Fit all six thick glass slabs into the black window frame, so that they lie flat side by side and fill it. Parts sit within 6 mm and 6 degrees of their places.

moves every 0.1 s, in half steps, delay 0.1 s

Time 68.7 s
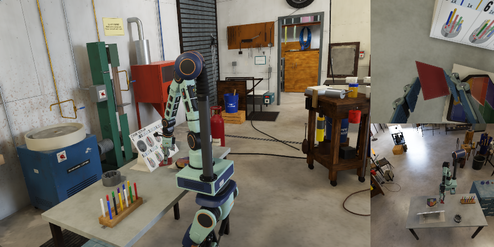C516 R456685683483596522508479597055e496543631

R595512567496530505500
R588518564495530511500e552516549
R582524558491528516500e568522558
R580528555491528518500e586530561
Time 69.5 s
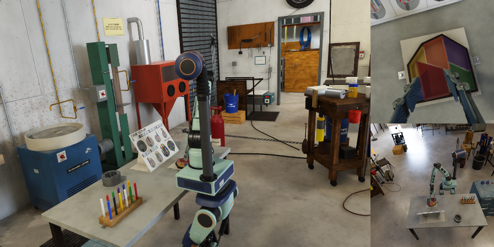C516 R492695708472594518548497587055e525553652

R517506511498506504500e520510508
Re504502502
hold
hold
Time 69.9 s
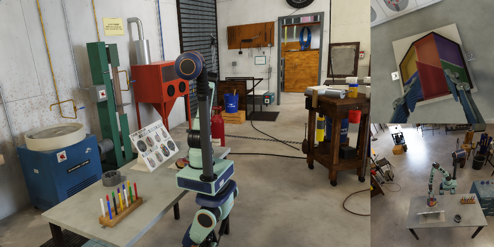C516 R495697710470594518552500585055e531556654

hold
R500502500
R500504500
R500506500
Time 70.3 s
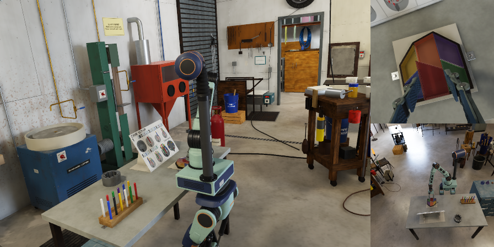C516 R495697710470594518552500585055e531556655

R502506499
R502508499
R500508500
R500508500
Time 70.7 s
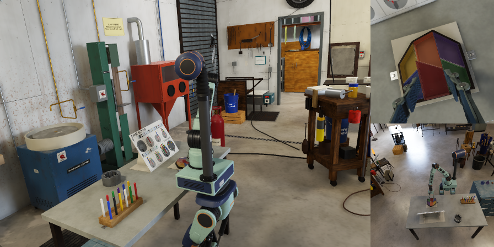C516 R495699710470594518552500585055e532557656

R500508500
R500510500
R500508500
R500506500
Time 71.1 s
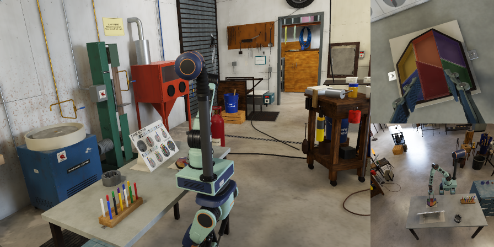C516 R495701710470594518552500586055e532558658

R502504499
hold
R500500500
hold
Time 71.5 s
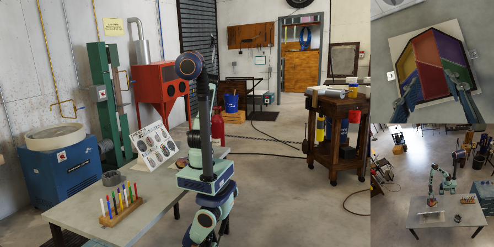C516 R495702710470594518552500586055e533559658

hold
R500500500500500500510
R500500500500500500507
hold
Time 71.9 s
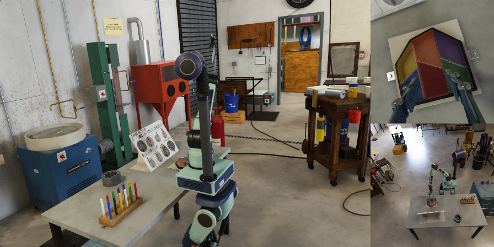C516 R495702710470594518552500586063e533559659

hold
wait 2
R501488497
R501474497502500499540
R500452493504502495540
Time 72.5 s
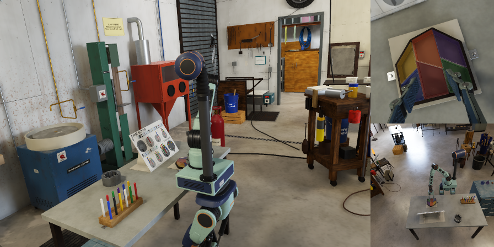C516 R495701710470594518552500586063e532559658

R498434487505502489540
R499420477508502483537
R500416471510504479500
R499418469510504479500
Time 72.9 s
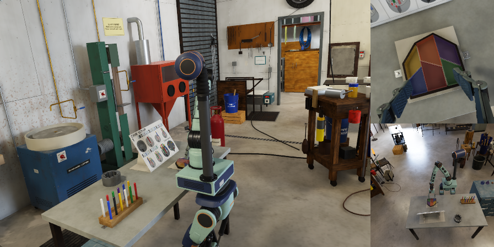C516 R495688707478595522553492585099e522548644

R498422472510504479500
R500444478508502483500
R501464487505502489500
R501484494501502494500
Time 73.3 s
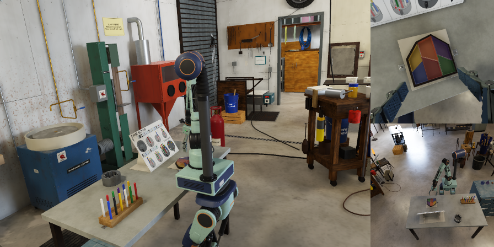C516 R495672701493595530553478582110e509540622

hold
hold
hold
hold
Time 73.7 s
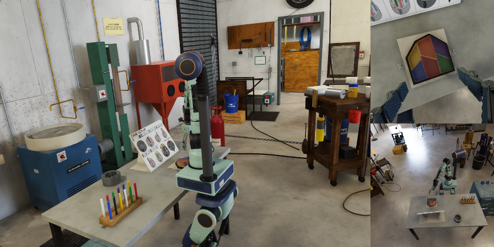C516 R495670700495595531553476581110e509539619

hold
hold
hold
hold
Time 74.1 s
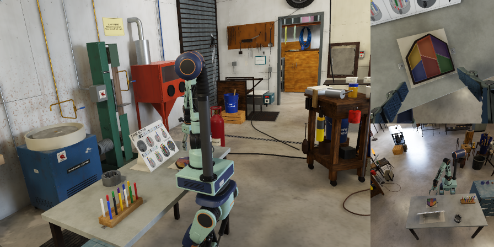C516 R495670700495595530553477582110e509539619

hold
hold
hold
hold
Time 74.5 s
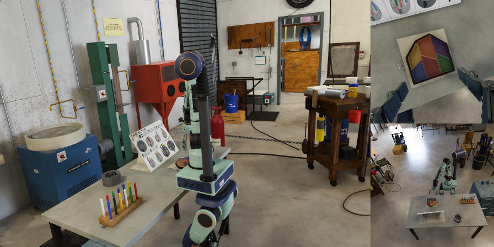C516 R495670700495595530553477582110e509539619

done
